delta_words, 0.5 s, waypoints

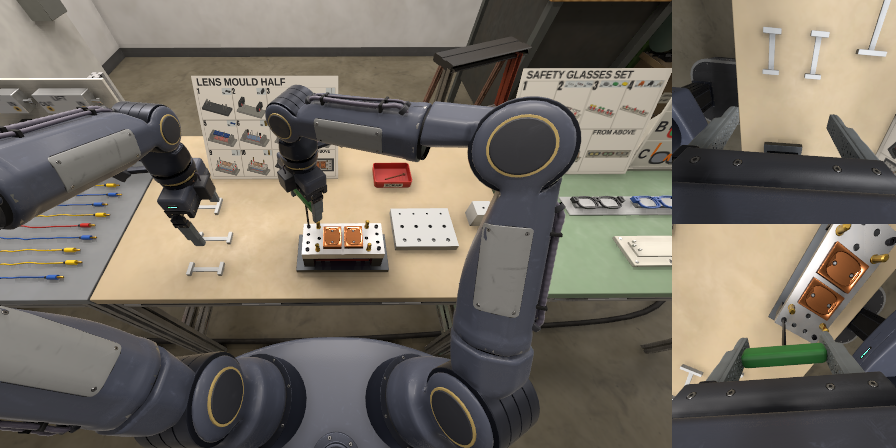R -68 477 390, 0 100 0, 59 0 -80, 83. L -278 469 343, 0 100 0, 0 0 100, 106. Base. Head 0 55. Camera 657, 0 82 57, 100 0 0

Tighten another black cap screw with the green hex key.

R down 2 near 2 cw 69 close 13 L up 1 away 1 tipaway 0 B500500500
